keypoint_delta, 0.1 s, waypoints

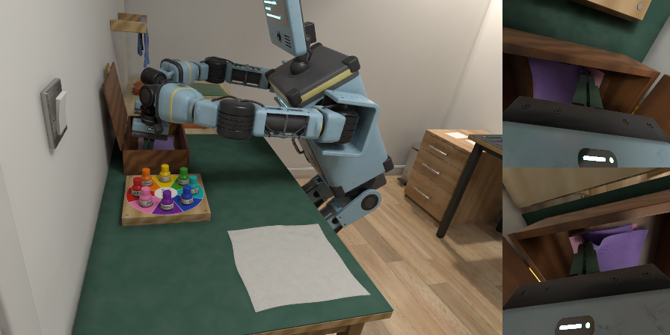R -353 509 1251, -13 99 -4, 95 14 27, 3. L -296 510 1035, -13 99 -4, -96 -14 -25, 2. Base. Camera 551, 5 44 89, 99 -11 0

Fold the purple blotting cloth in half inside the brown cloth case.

R491507498496500499505501502 L495507498490498499498500501 B500500500
